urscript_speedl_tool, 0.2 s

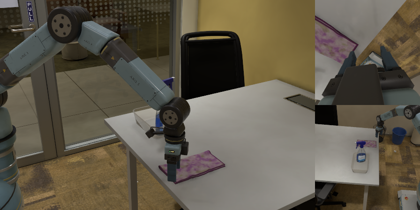R 53 682 984, 0 100 0, -22 0 -98, 68. Camera 1498, 0 40 92, 100 0 0

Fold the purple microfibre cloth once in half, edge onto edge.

speedl(in_tool([0.028, -0.052, -0.139, 0.01, 0.02, -0.64]), a=5)
rq_move(0)
